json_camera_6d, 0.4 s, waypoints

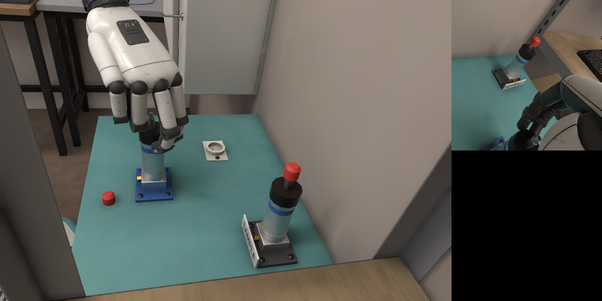R -128 -35 548, -13 78 61, 67 52 -53, 52, tips 21 30 177, 34 103 178, 9 103 178, -14 57 94, -30 55 84. Camera 450, 11 -79 -61
{"arm": {"position": [-0.128, -0.035, 0.548], "rotation": [0.731, -0.341, 0.592, 0.671, 0.521, -0.528], "gripper": 0.052, "thumb": [0.021, 0.030, 0.177], "index": [0.034, 0.103, 0.178], "middle": [0.009, 0.103, 0.178], "ring": [-0.014, 0.057, 0.094], "little": [-0.030, 0.055, 0.084]}}

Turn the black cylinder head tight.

{"arm": {"position": [-0.129, -0.036, 0.547], "rotation": [0.374, -0.537, 0.756, 0.921, 0.312, -0.234], "gripper": 0.052, "thumb": [0.021, 0.029, 0.177], "index": [0.034, 0.103, 0.178], "middle": [0.009, 0.103, 0.178], "ring": [-0.014, 0.057, 0.093], "little": [-0.030, 0.055, 0.084]}}
